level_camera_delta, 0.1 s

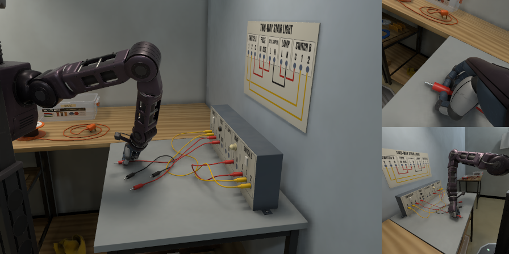R -245 509 1063, -36 93 -7, -20 0 98, 2, tips 15 27 89, 17 48 91, 6 36 60, -8 34 53, -18 33 48. Base. Camera 1309, 0 32 95, 100 0 0

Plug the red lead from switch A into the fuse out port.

R500491500500500500498t502517492i502485491m500500497r500500498l501501499 B500500500
